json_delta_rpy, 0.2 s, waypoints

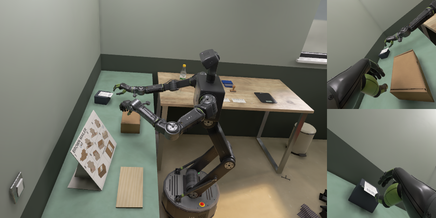R 752 -323 117, 79 -8 -61, 61 -6 79, 26, tips 15 26 124, 23 67 125, 6 67 126, -10 40 66, -21 39 60. L 583 117 194, 18 -29 -94, -48 81 -34, 21, tips 15 -29 124, 21 -64 125, 4 -64 125, -12 -65 122, -27 -67 109. Base. Camera 357 1644 1130, -1 -87 -50, -100 -4 9

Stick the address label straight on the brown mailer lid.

{"right": {"position": {"x": 5.4, "y": -3.3, "z": -7.3}, "rotation": {"roll": 0.0, "pitch": -1.0, "yaw": 0.0}, "thumb": {"thumb_x": 0.1, "thumb_y": -0.2, "thumb_z": 0.0}, "index": {"index_x": 0.0, "index_y": 0.1, "index_z": 0.0}, "middle": {"middle_x": 0.0, "middle_y": 0.1, "middle_z": 0.0}, "ring": {"ring_x": -0.1, "ring_y": 0.3, "ring_z": 0.3}, "little": {"little_x": 0.3, "little_y": -0.2, "little_z": 0.3}}, "left": {"position": {"x": 0.1, "y": 0.2, "z": -0.3}, "thumb": {"thumb_x": -0.2, "thumb_y": -0.3, "thumb_z": 0.1}, "index": {"index_x": 0.0, "index_y": -0.1, "index_z": 0.0}, "middle": {"middle_x": 0.0, "middle_y": 0.9, "middle_z": -0.6}, "ring": {"ring_x": 0.0, "ring_y": -0.3, "ring_z": 0.1}, "little": {"little_x": 0.0, "little_y": 0.2, "little_z": 0.0}}}
